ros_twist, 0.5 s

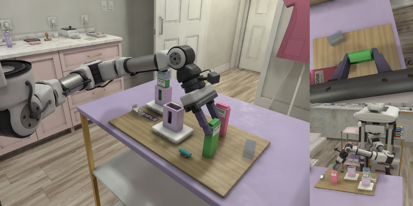R 675 -268 110, 5 -57 -82, -100 -8 -1, 49. Camera 188 -542 453, 61 65 -45, 73 -68 1

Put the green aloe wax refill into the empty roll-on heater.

twist: {linear: {x: 0.011, y: 0.039, z: 0.105}, angular: {x: 0.00, y: 0.00, z: 0.45}}
gripper: {position: 0.039}
